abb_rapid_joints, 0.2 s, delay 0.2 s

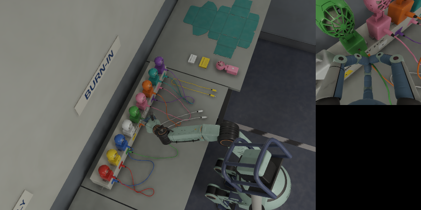R joints -13 15 91 -74 38 -133, 680 -1 124, 71 -42 -57, -71 -44 -56, 1, tips 0 -6 130, 9 4 133, -9 3 133. Torso joints 53. Base. Camera 211 709 1868, 22 -42 -88, -92 -40 -4
MoveAbsJ [-12.6,15.4,90.6,-73.6,38.0,-132.8], vmax, fine, tool0;
g_MoveTo 0.8;
Set_thumb [0.0,-6.3,130.0];
Set_index [8.7,3.7,133.2];
Set_middle [-8.8,3.4,133.3];
Set_torso [53.0];
Set_base [0.0,0.0,0.0];

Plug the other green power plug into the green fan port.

MoveAbsJ [-12.5,16.6,88.9,-73.1,37.9,-133.5], vmax, fine, tool0;
g_MoveTo 0.0;
Set_thumb [0.0,-0.8,126.8];
Set_index [-5.1,-3.2,122.0];
Set_middle [5.2,-3.3,122.0];
Set_base [0.3,0.0,0.0];
